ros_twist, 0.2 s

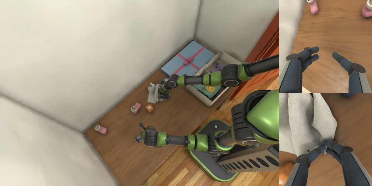R 567 159 18, 0 0 -100, -52 -86 0, 0, tips 0 -8 146, 12 5 147, -12 7 147. L 446 501 112, 41 43 -80, 14 -90 -41, 34, tips 0 26 146, 12 -25 147, -12 -25 147. Base. Camera 155 529 1257, 42 -18 -89, -65 -75 -15

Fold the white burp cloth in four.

right_twist: {linear: {x: 0.002, y: 0.001, z: 0.001}, angular: {x: 0.00, y: 0.00, z: 0.00}}
right_gripper: {position: 0.000}
right_thumb: {thumb_x: 0.000, thumb_y: 0.081, thumb_z: -0.048}
right_index: {index_x: 0.000, index_y: -0.047, index_z: -0.030}
right_middle: {middle_x: 0.000, middle_y: -0.061, middle_z: -0.031}
left_twist: {linear: {x: 0.000, y: 0.000, z: 0.000}, angular: {x: 0.00, y: 0.00, z: 0.00}}
left_gripper: {position: 0.034}
left_thumb: {thumb_x: 0.000, thumb_y: 0.000, thumb_z: 0.000}
left_index: {index_x: 0.000, index_y: 0.000, index_z: 0.000}
left_middle: {middle_x: 0.000, middle_y: 0.000, middle_z: 0.000}
cmd_vel: {linear: {x: 0.000, y: 0.000}, angular: {z: 0.00}}
